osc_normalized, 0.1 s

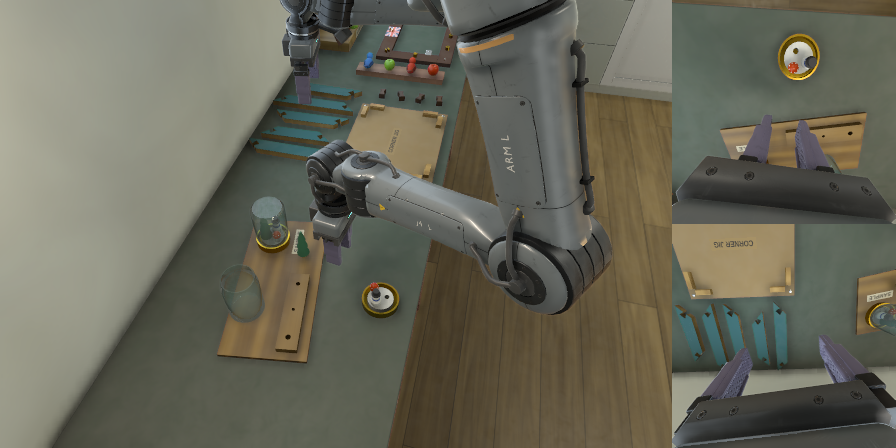R 298 -255 1047, 0 0 -100, 0 100 0, 94. L 183 120 936, 0 0 -100, 28 96 0, 34. Base. Camera 83 683 1657, 12 -65 -75, -99 -14 -4

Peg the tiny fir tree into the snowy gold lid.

[0.000, 0.000, 0.000, 0.000, 0.000, 0.000, -1.00, 0.120, -0.082, 0.001, -0.001, 0.001, 0.085, 0.27, 0.000, 0.000, 0.000]
